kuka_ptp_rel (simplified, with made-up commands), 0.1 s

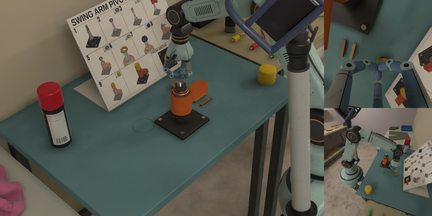R joints -6 18 89 3 64 12, 497 67 68, 0 6 -100, 99 -13 0, 0, tips 0 -8 132, 7 4 133, -7 4 133. Torso joints 247. Base. Camera -506 1112 1104, 56 -53 -63, -72 -70 -5

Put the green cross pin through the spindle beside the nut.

PTP_REL {A1 1.89, A2 -1.46, A3 1.42, A4 5.05, A5 0.46, A6 -5.79}
GRIP(0.0)
SET_middle({middle_x 0.9, middle_y -0.2, middle_z -0.3})
